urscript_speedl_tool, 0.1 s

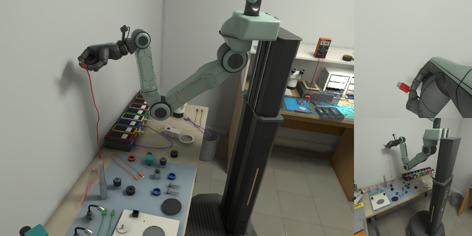R -334 398 989, -38 50 -78, -90 0 43, 0, tips 22 45 129, 25 62 131, 8 53 80, -13 50 71. Base. Camera 1745, 3 52 86, 100 -6 0

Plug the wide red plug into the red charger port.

speedl(in_tool([0.000, 0.000, 0.000, 0.00, 0.00, 0.00]), a=5)
rq_move(255)
set_thumb([0.000, 0.000, 0.000])
set_index([0.000, 0.000, 0.000])
set_middle([0.000, 0.000, 0.000])
set_ring([0.000, 0.000, 0.000])
set_base([0.000, 0.000, 0.00])
